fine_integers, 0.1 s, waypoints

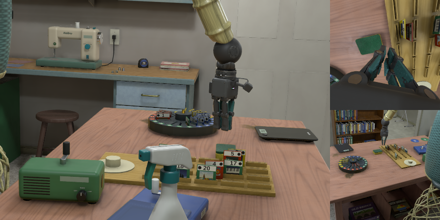R 791 -384 886, 0 0 -100, -85 -53 0, 8. Base. Camera -16 -1784 1271, 39 90 -21, 92 -39 4
79100,-38450,88609,-27423,15251,-10,799,0,0,0

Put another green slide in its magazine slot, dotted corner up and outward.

77977,-47759,88543,-29029,12075,-31,900,-1,0,-4
